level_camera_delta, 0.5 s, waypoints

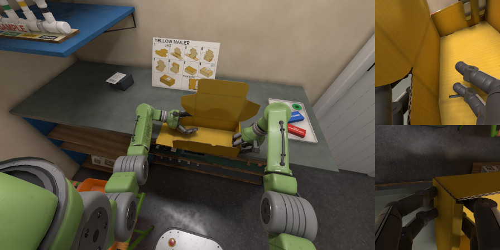R 240 625 384, -27 96 5, -95 -27 17, 5, tips 19 -6 145, 18 15 146, -18 15 145, -18 -5 145. L 39 616 528, 95 32 1, -14 42 -90, 50, tips 18 33 147, 18 -32 147, -18 -20 147, -18 33 147. Base. Head 14 50. Camera 1458, 0 77 64, 100 0 0

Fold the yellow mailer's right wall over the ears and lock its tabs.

R500502500500500503495t500506498i500484493m500481491r500517492 L500507499503501499485t500500500i500507499m500500500r500501500 B500500499 E499500
